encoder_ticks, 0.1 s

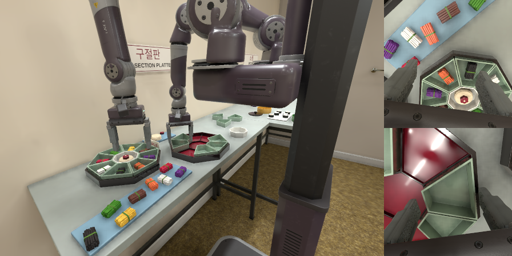R joints -34 60 22 93 0 5 72, 363 14 57, 1 0 -100, 62 78 1, 91. L joints 23 34 31 119 2 -5 -71, 301 294 149, 0 0 -100, 72 70 0, 91. Torso joints 907. Base. Camera -167 553 372, 61 -72 -33, -77 -63 -4
1663,2733,2294,3102,2050,2104,2869,91,2314,2437,2400,3407,2072,1995,1238,91,907,0,0,2048

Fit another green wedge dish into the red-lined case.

1722,2693,2307,3143,2059,2092,2819,91,2312,2437,2400,3407,2075,1995,1237,91,907,0,0,2048
